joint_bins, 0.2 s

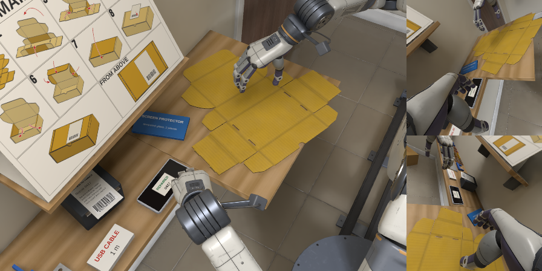R joints 56 44 -63 123 55 -65 24, 477 -57 990, 5 8 -100, 66 75 9, 79, tips 15 0 124, 21 94 125, 4 94 125, -12 95 122, -27 94 107. L joints -3 49 11 122 76 -77 -26, 433 298 961, 6 -8 -99, -66 74 -11, 79, tips 15 0 124, 21 -94 125, 4 -94 125, -12 -95 122, -28 -95 106. Torso joints 737. Base. Camera 180 695 1809, 32 -52 -79, -85 -52 0

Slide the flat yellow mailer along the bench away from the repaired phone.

116 136 121 131 134 150 96 213 128 128 128 128 128 128 128 128 128 128 128 128 128 128 128 131 125 117 123 131 131 111 211 128 128 128 128 128 128 128 128 128 128 128 128 128 128 128 128 128 128 128
